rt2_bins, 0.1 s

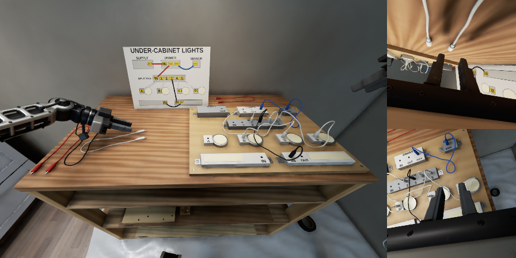R 530 -401 255, 57 5 -82, 9 -100 -1, 26. L 500 349 46, 39 -71 -59, 87 49 0, 26. Base. Head 8 41. Camera 123 12 400, 75 11 -66, 15 -99 0

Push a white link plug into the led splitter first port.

0 128 128 128 128 128 128 196 129 127 127 128 128 127 194 128 128 128 128 128
